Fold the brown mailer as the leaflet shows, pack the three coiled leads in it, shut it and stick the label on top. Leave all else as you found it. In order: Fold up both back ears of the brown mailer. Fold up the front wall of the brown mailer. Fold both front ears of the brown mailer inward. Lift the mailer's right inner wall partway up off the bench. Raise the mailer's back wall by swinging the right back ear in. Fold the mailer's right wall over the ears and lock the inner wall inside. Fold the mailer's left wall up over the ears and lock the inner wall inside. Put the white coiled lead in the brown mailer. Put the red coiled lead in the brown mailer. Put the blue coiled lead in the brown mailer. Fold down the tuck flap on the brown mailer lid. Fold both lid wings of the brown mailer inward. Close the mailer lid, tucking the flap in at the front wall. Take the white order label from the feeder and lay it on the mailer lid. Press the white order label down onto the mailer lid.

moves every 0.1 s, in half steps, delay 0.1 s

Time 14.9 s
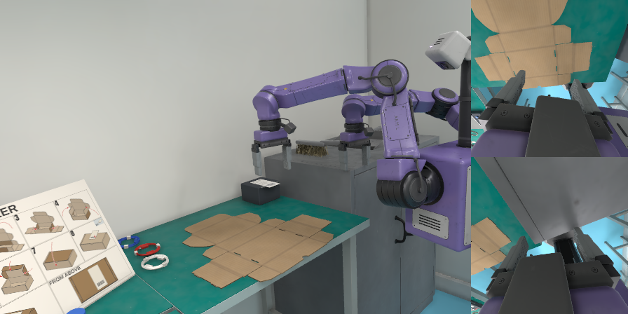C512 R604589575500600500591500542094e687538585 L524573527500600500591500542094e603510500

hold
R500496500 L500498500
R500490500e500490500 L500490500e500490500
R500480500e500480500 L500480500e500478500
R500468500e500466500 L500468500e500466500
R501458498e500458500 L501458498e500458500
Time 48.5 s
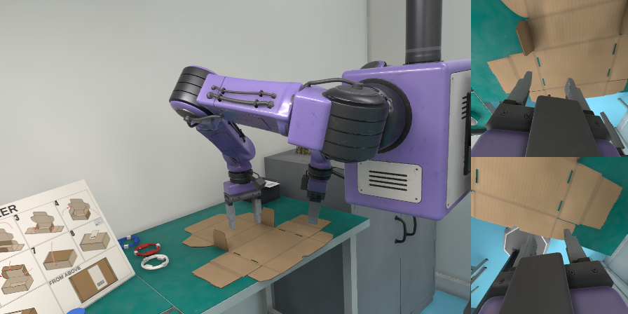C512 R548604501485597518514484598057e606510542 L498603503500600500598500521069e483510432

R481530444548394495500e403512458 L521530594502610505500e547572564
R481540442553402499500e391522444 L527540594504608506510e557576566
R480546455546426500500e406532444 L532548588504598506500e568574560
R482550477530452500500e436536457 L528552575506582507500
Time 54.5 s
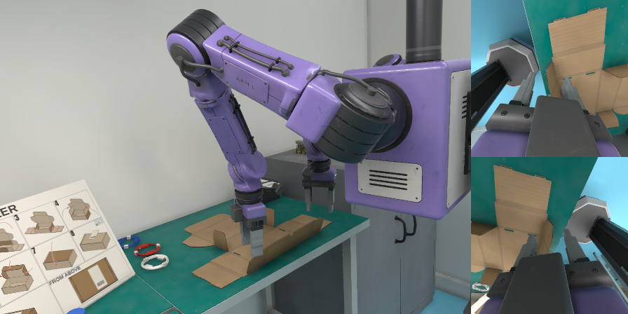C512 R557605518498600502592503461056e623506545 L501607466497600504467495594056e486483418

R502502501 L500502500497500501497
R503514499 L503512499496500500500
R503528497500500500494 L503524499496502500497
R503540499 L503536499
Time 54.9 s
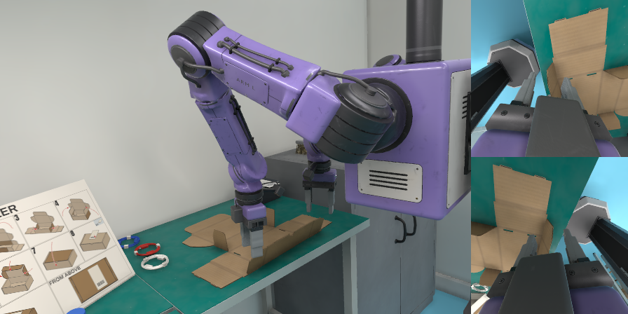C512 R557608518498600502592503461050e623507545 L502609465497600502468497595050e486484420

R498544504502500501485 L497538503498500499485
R488528512 L488524512
R476508520500498500465e486508498 L477506527500502500465
R463496530500492500500e487508499 L472496540502508501500
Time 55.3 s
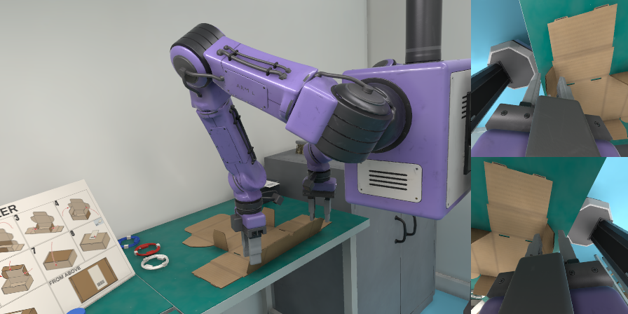C512 R556613520498600503592503461008e620509546 L500613468498600502468498595009e485488423

R459498530501478498500e481510498 L472500545500522500500
R454502526502444496500e473512497 L478502547497556501500
R449500513502410496500e465520496 L489502552497590501500
R445500500503386497500e463522495 L504502552497614501500e480548502
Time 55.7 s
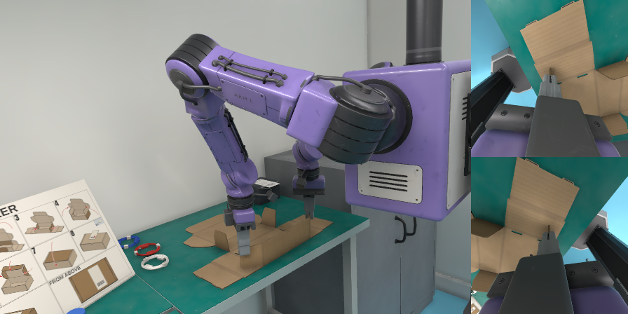C512 R548613525499600502600502491002e615512545 L496613476497600501498499600002e482495422

R446500490505378498500e462522492 L515502552498622504500e487546510
R450500479508376501500e465518491 L525502548501624507500e494538513
R454500469513376506500e471516492 L531502544506626511500e500528515
R461502464517374512500e485516496 L539502536512626514500e499520508
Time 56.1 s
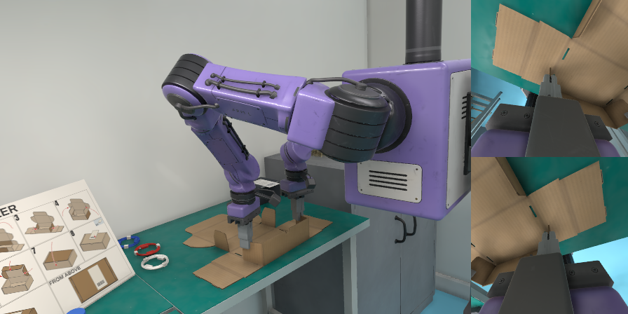C512 R539612522497600504577500564002e609515544 L500612485496600504569500572002e480501424

R468504458515374515500e500518500 L544504530516626513500e496518500
R477506457511376520500e517520505 L544508519518624510500e487522486
R486510457507378520500e529522508 L545510513519622506500e479526473
R497510462502388516500e529520508 L540512502515612500500e478528471
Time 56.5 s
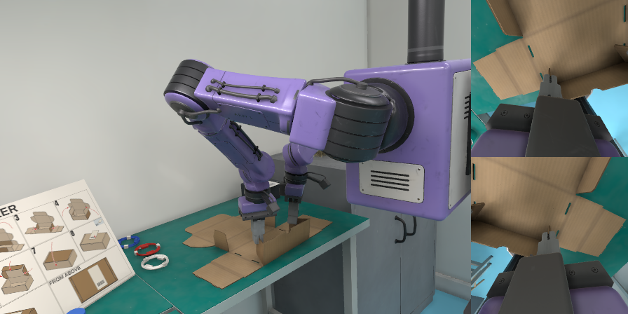C512 R534612513483599504510497599002e609518544 L508612489497599516600503503002e479504423

R506508466501402507500e521516507 L535510494507598499500e481528474
R510506478499430502500 L521508492503568499500e486520481
R508506492499464502500 Le492512488
R502504516498520504500 L487506501503482497500
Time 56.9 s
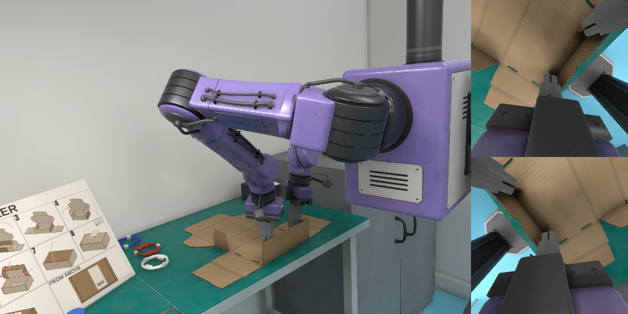C512 R534612507481598497465496593002e610520544 L514612488505598518591504459002e477507421

R498504536498570504500 L467506505503432497500e502490501
R502504551497606497500e496490498 L451504503497396497500e509484510
R509504556495622487500e486488496 L443506495486378496500e514484519
R520502554491628481500e485484496 L444504484482372492500e515482520
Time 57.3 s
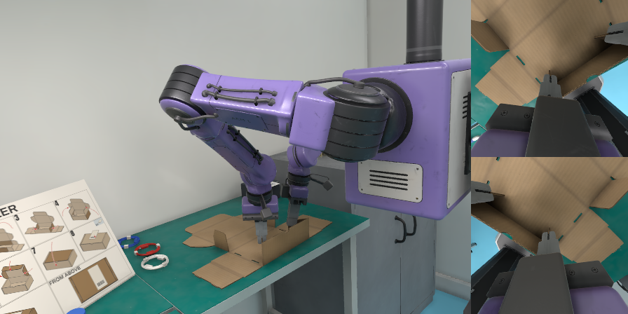C512 R534613515483598504520499598002e610518544 L507613489497599517599501512002e479504423

R527498549489624480524e491482496 L451500477480376491524e513482514
R530488532491598485500e501478498 L466488472483402493500e507478503
R528476516494568489532e508476501 L483478473488432493533
R522452510496536494500e523464503 L497452488494464498500
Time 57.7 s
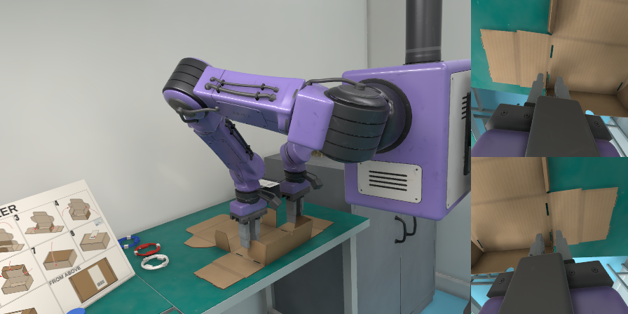C512 R538612521495600505573500569036e609516544 L500612485496600505574500567037e480502424

R520436513497512497509e533466505 L508436506502488501517
R533452540494496499500e562482512 L530450541508506508500
R551484570491486501508e579504514 L545486572512516514506
R561522592489484500500e581526513 L548540575511516516500
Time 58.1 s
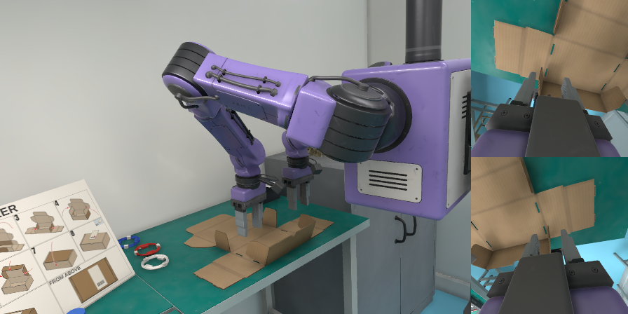C512 R544602527497600501577502564053e620511546 L504603490493599507570500572060e484496426

R562544594491486501505e570530509 L537574560509512510500
R554564582496488500500e552538505 L520590530507506505500
R543572562500490500500e532540503 L507588509
R531568535500486500500 L499572497502502501500
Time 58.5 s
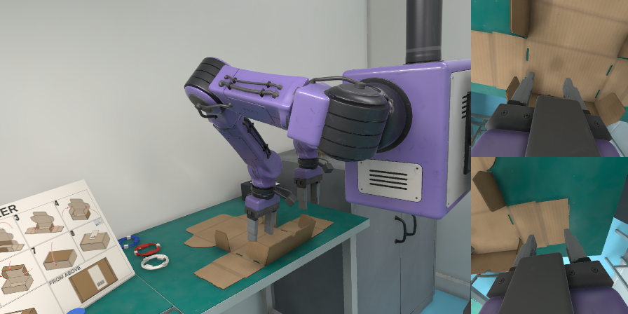C512 R555613543497600496572505570058e630518547 L509617498488599512573501568060e489505437

R520556515500482500500 L499556497
R510536502500486500500 L500532500
R504516500
hold
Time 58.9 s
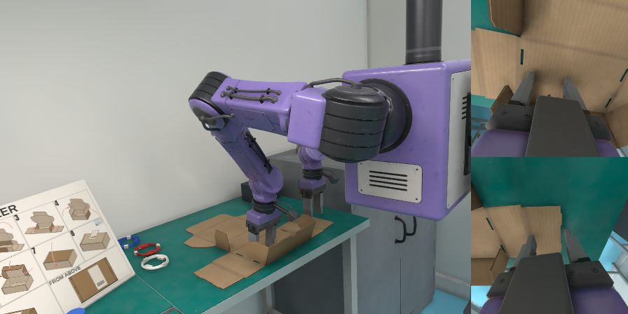C512 R558620545497600496565505575058e630521547 L509624498488599512574501568060e490509439

hold
hold
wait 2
R504504495 L500516500
R508510492 L501524498
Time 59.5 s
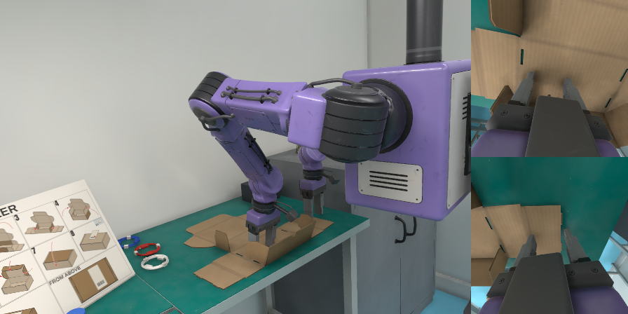C512 R558620545497600496566505575058e631521547 L509624498488599512574500568060e490509439

R508522492
R501530498
R496526500
R494514499
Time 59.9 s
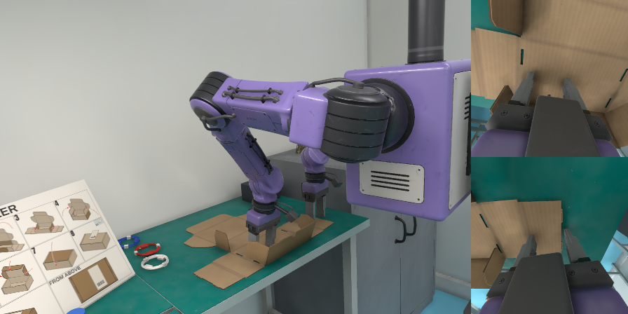C512 R559624543497600497566505575058e630523547 L509624498488599513574500568060e490509439

R491504496
R488504493
R488502493
R489498495501500503500
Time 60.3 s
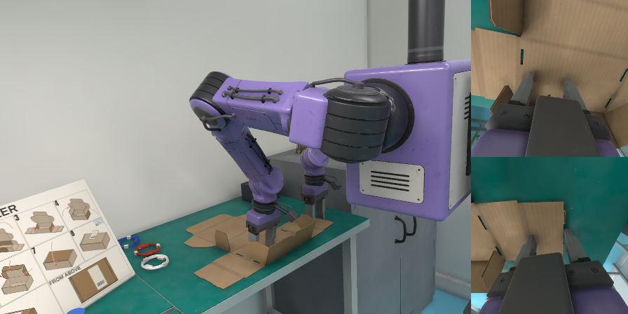C512 R558624542497600497566504575058e629523547 L509624498488598513574500568060e490509439

R491488496509500515500e530498500 L500524500
R491474496515502530500e562494498
R485458494514502543500e587494494
R482448490506504546500e590498489
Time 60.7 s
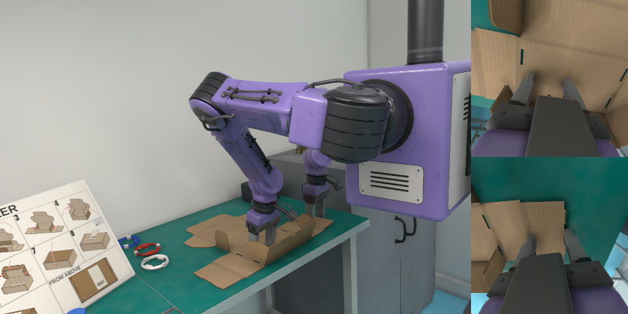C512 R558622542486599504566506575059e637522547 L509624498488599512574500568060e490509439

R476446485495510537500
R472452484489514521493
R467464479484514502500
R466480477481508488483
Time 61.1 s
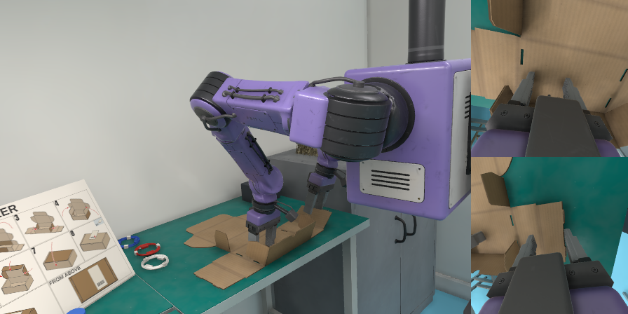C512 R555612540467594505568520570052e645520545 L509624498488599512574500568060e490509439

R473500482483502479500
R484516491488498477482
R496520500493498482500 L499522497
R502514505497498488494 L501518498
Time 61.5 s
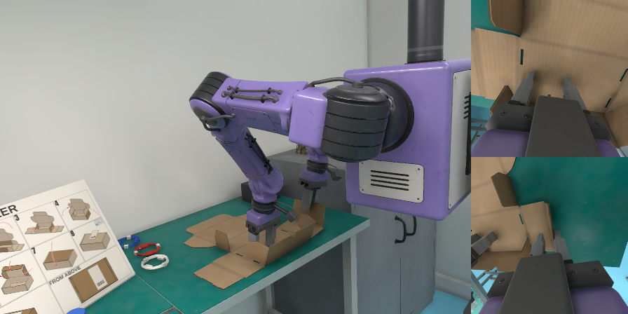C512 R551612537479598497572517567018e635519547 L509624498488599512574500568060e490509439

R501498507501498492500
R497484503504500491487
R489466495508500491500
R484454491512500488500e474472500
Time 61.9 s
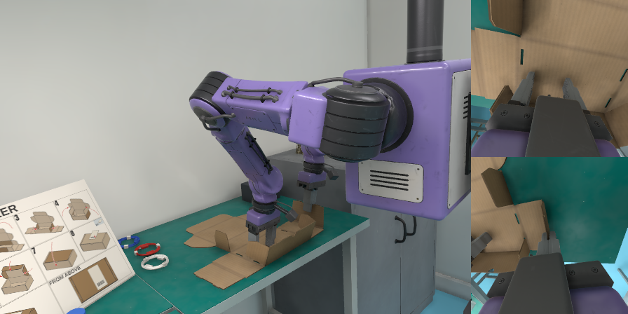C512 R551611537485599498573513568002e632517547 L509624498488599512574500568060e490509439

R475446483513500486500
R465448474513500484500
R458454467515500485500
R453464462514498487500
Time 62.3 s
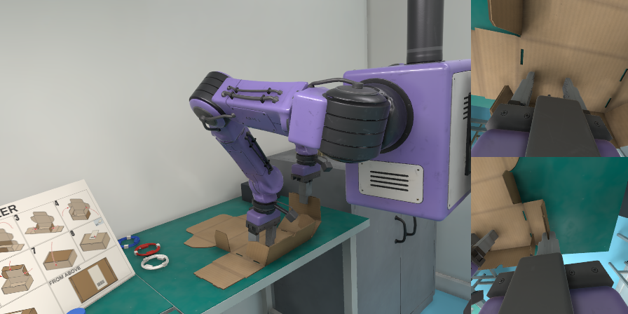C512 R547601533494600506573500568002e622510546 L509624498488599512574500568060e490509439

R455476463511498490500e423478482
R461486468507500494500e447488486
R477496483497500507500 L500518500
R494500499486500518524
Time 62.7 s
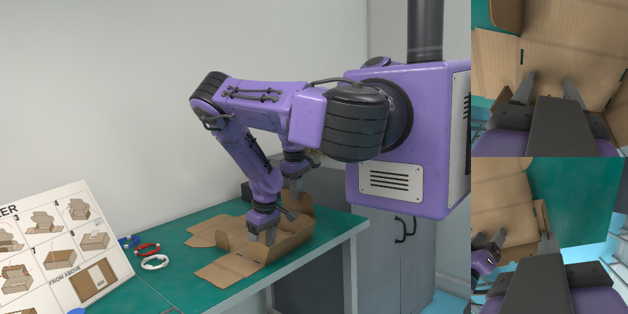C512 R540596526502599513573489568002e611506543 L509624498488599512574500568060e490509439

R514496519482500523500
R527486533482500521526
R525462543485500515500
R508442547488500508533e559492504
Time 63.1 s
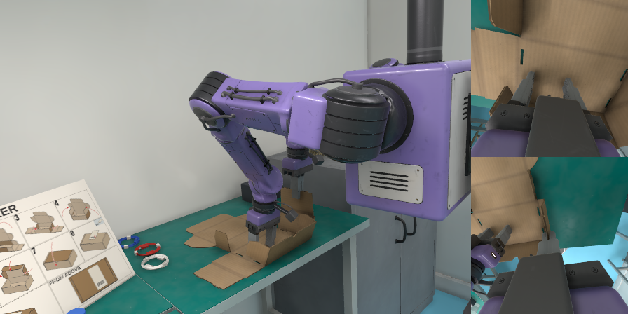C512 R543595529491600503573505568004e625508546 L509623498489599513574499568060e489509439

R498508495501500498500e489504500 L499500502500500500500
Re468508499
hold
hold
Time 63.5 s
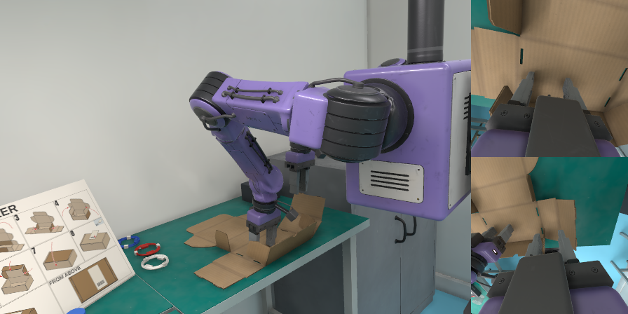C512 R543595530491600502573506568035e624509546 L509623498490599512574500568060e489509439

R503500499
R499500502500500500503
R479500513499500497500
R455496529496500494503
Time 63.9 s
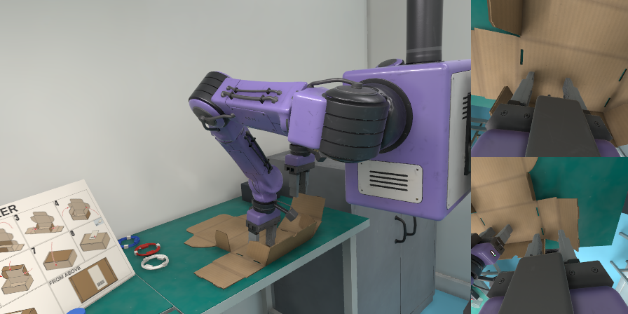C512 R543595530491600502573506568038e623509546 L509623498489599512574500568060e490509439

R428494545491500492500
R412498558490500489500e411520484
R408522556489500484500e396542475
R418550548492500483500
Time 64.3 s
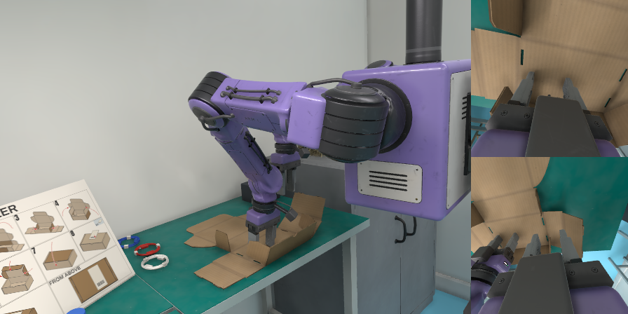C512 R530594539497600496573505568041e608512543 L509623498489599512574500568060e490509439

R438564532496500485500
R459562519498500488500
R478540510
hold
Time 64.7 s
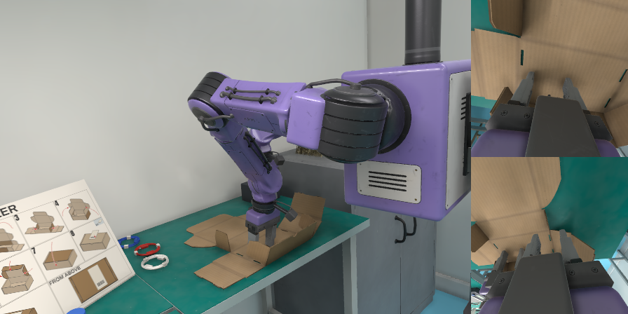C512 R519605544507599492574500568041e592521537 L509623498489599512574500568060e490509439

R499504502
hold
hold
R500522500 L500512500
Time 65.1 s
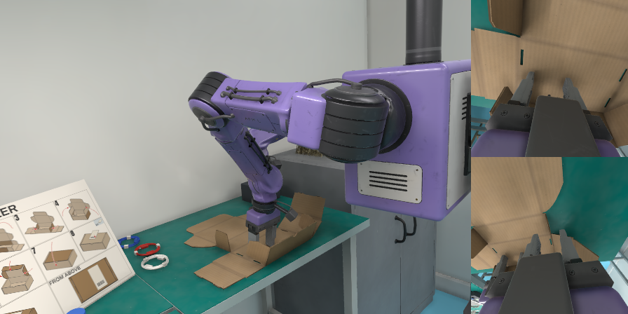C512 R518606545507600493574500568041e592521537 L509623498489599512574500568060e490509439

R500542500499500497493 L500520500
R500552500 L500522500
R497546501498500499481
R497530503
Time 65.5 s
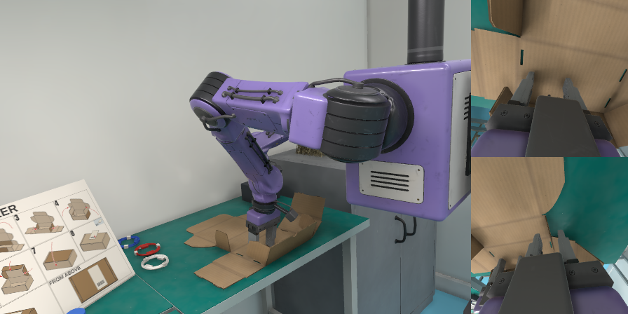C512 R519612544508599493574499568022e590526535 L509624498489599512574500568060e490509439

R496514500500500500490
hold
R494502499500500500488
R494502499
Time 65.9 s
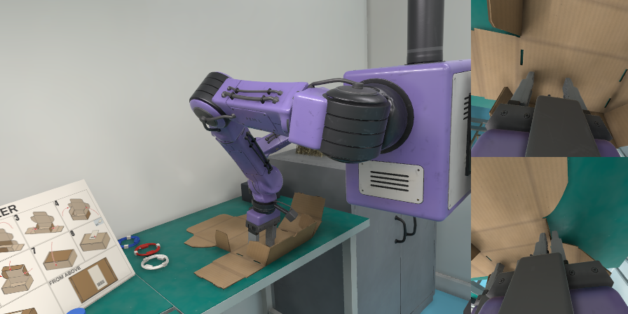C512 R518615544507599493573500568003e589527534 L509624498489599512574500568060e490509439

hold
hold
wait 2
R494504504
hold
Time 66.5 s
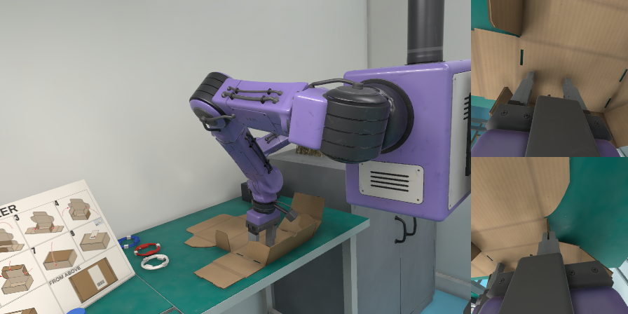C512 R518615544507599492573500568002e589527534 L509624498489599512574500568060e490509439

R493504506
hold
hold
R498500504510500511504e529484519
R503494499525500522500
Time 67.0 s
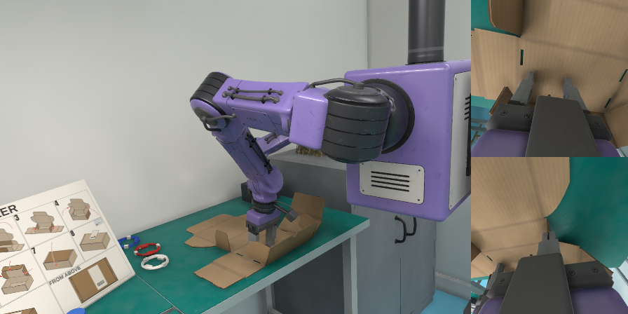C512 R518615543507600494573499568002e589526534 L509624498489599512574500568060e490509439

R510486491541500537500e569440543
R519480480546500544500e571434537
R531482468536498537500e561440526
R537486459522498525500e538460514
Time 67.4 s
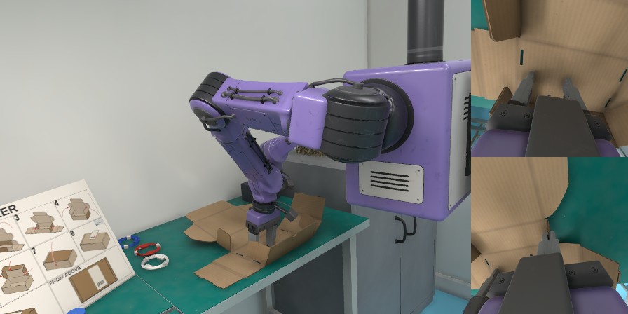C512 R520612541484597519574498567002e599518540 L509624498489599512574500567060e490509439

R541496450507496509500e525478508
R542506444e517488505
R541520441493494495504e511500505
R540534443e507510503
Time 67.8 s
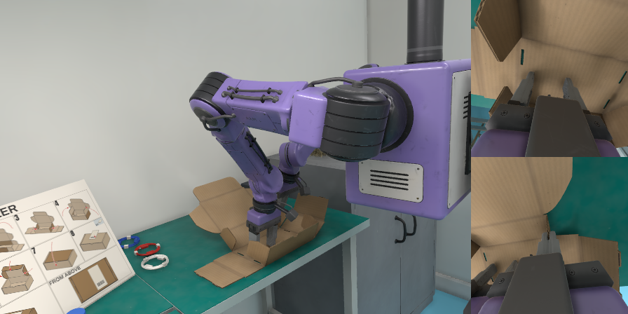C512 R528610534475592529575500566003e605511542 L510624498490599512575500567060e490509439

R536548448493494495500e503520503
R528554455495494496500 L494516499
R515544471 L496494498
R505532483 L498466495502496501500e495470487
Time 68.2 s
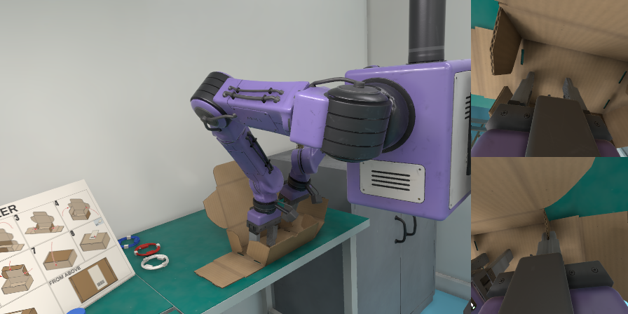C512 R533615528474592530575500566003e606514543 L510623498489599512574500567060e490509439

L501428494
L501402494504498502500
L496398494507500505500e499420462
L486412492514500513494e503424462
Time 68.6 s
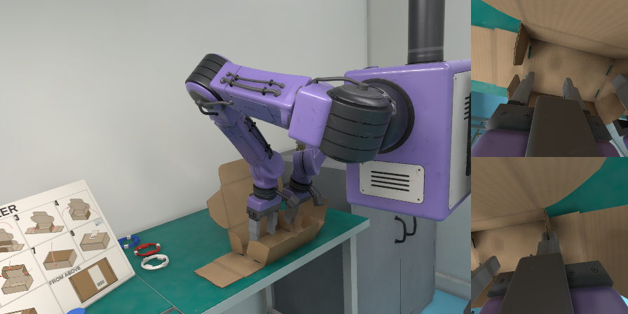C512 R533615527475592529575500566003e606514543 L510608496487598515574499568060e489497434

L465446489526500526500e512434472
R498522495 L448478484538500538500e516452487
L440500483545500543495e506484496
L440506483548500545500e488516497
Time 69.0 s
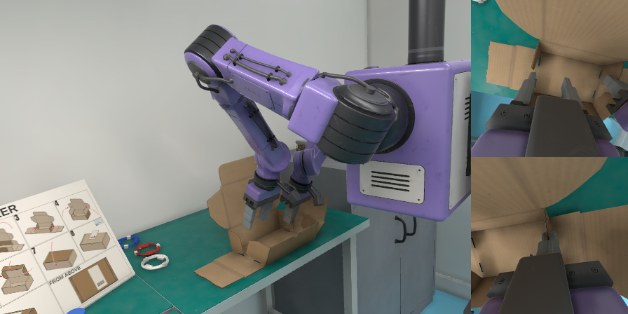C512 R533615527475592529575499566003e605514543 L503601493467588534574501568049e490488430

L444508484549500543495e468548493
L449506487544500539500e454572485
L466504492530500526500e462560486
hold
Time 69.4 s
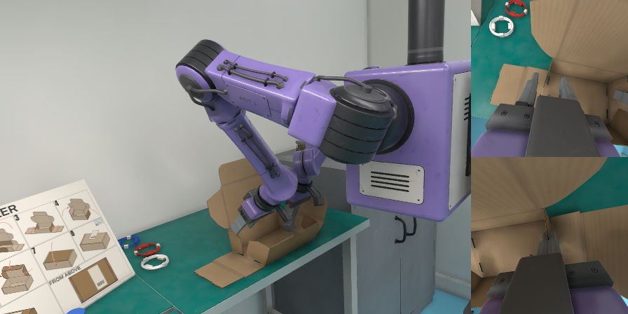C512 R533615527475592529575499566003e606514543 L494601490449566556574500568044e484498428

L493502501505500504500
hold
hold
R501526494493496495490 L502530501499504497500e482536490
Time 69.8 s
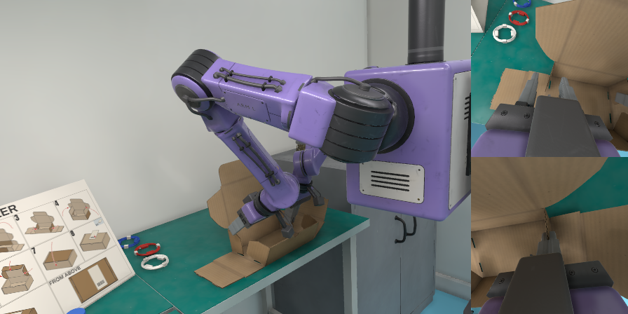C512 R533615527475592529575499567003e606514543 L494601490448563557574500568044e483499427

R501530492 L507554499497506497500e470572483
R502532490 L506568502e471590485
R502534490 L498564510498504499496e487574499
L489556521500502500500e500550511
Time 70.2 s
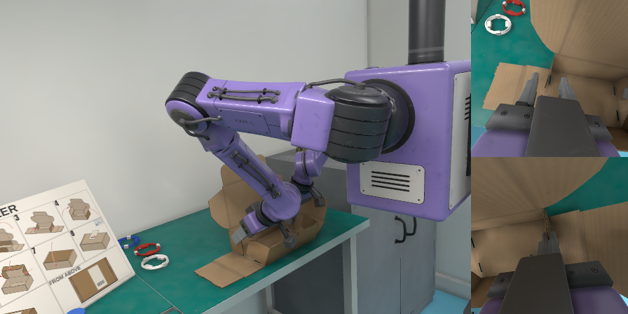C512 R534616527474592530575500566003e606514543 L495611490450565558575500566040e479512426

R501532492492494492500 L481548529501502498494
L478536532
R498530495 L477528527
L485526515500500500492
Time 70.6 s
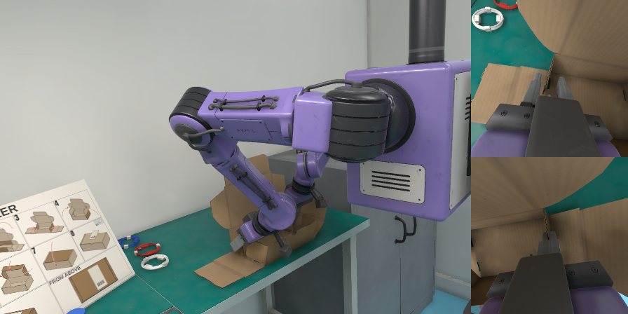C512 R535616526473592530575500566003e606515543 L492617495451565558576499565034e480516428

L491520507
hold
hold
L498514499502498501492
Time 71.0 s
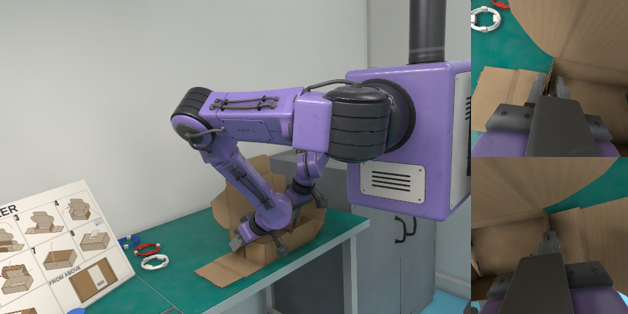C512 R535617526474592530575500566002e606515543 L491617496451566558576500565026e480516428

hold
L498514499
hold
L498514499504500502482
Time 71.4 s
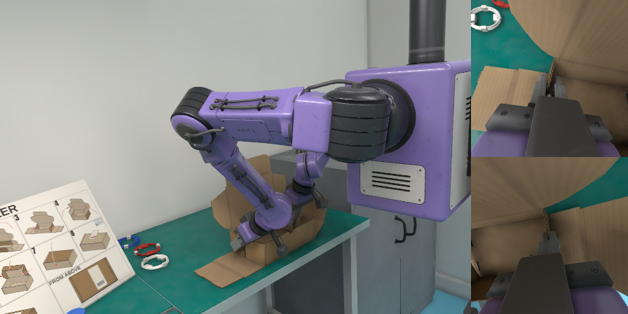C512 R535617526474592530575500566002e606515543 L491618496451566557576500565018e480516428

hold
hold
hold
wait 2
R493520501494494493518
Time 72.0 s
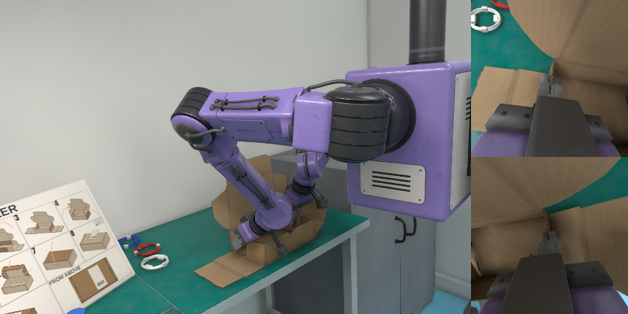C512 R535617526474592530575500566002e606515543 L491617497451565558576500565006e480516428

R494512504
R494488508494496493500
R496454509
R501416509494500498500e537448505
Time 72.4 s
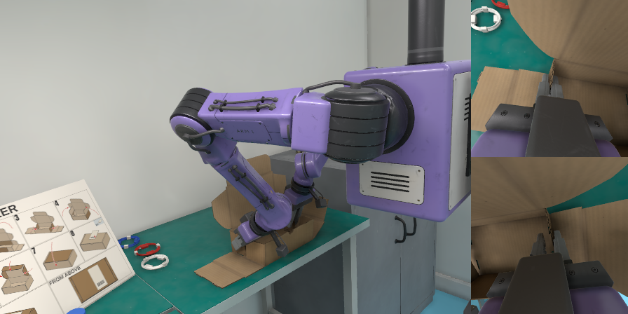C512 R534616526475593527573499568020e606512543 L491617497451565558576500565006e480516428

R513394514494502499500e561444509
R531398535488502502492e595450513
R549414558481504505500e625468513
R568446575478504506496e648494510
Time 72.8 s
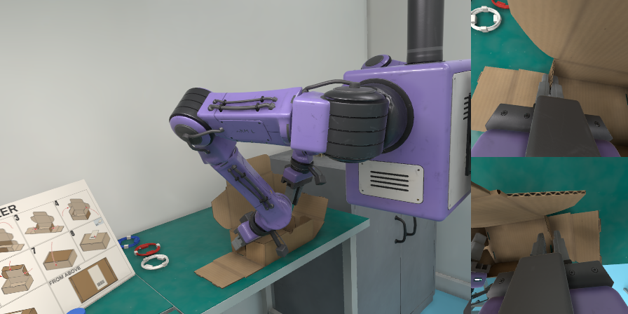C512 R538597530475594523574503567012e622503545 L491617496451565558576500565006e480516428

R580476582477504508500e652524502
R580502576479502508500
R567512562483500508500
R545512541489500506500
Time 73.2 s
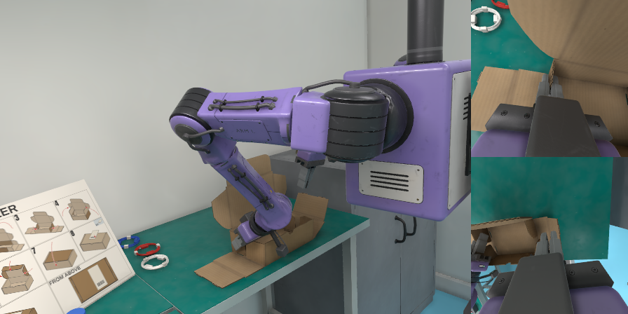C512 R552592544470595510575517564007e647508544 L491617497451565558576500565006e480516428

R521508522
R505504509498500499503
R497502503501500498503
R497502501
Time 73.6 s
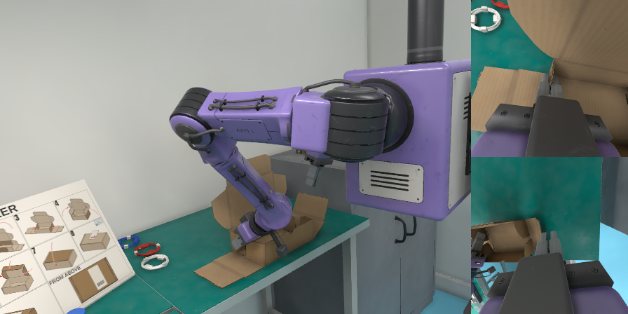C512 R557594548468594506574521564010e652510543 L491617497451565558576500565006e480516428

R497502501500500500497
hold
hold
R498520499497500501500
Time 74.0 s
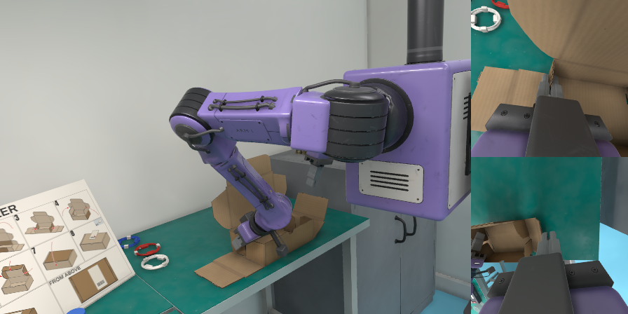C512 R557594548468594507574521564004e652510543 L491617497451565558576500565006e480516428

R500540500494500504500
R503564499490500509500
R498576499487502514500
R485578489486502518500
